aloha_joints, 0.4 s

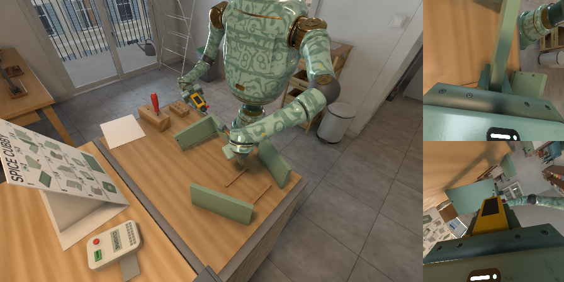R joints -7 28 -15 109 125 -61 -53, 352 -92 129, 28 96 -8, -90 30 32, 42. L joints 80 42 -98 68 150 -99 125, 459 252 112, -41 -40 -82, -90 30 30, 16. Torso joints 380. Base. Camera 922 603 704, -50 -53 -68, -73 69 -1
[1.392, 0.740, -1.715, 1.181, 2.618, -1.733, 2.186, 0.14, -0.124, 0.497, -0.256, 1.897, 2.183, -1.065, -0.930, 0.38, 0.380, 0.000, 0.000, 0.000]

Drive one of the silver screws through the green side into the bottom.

[1.397, 0.742, -1.710, 1.173, 2.649, -1.756, 2.185, 0.00, -0.104, 0.471, -0.286, 1.893, 2.140, -1.042, -0.918, 0.29, 0.380, 0.000, 0.000, 0.000]
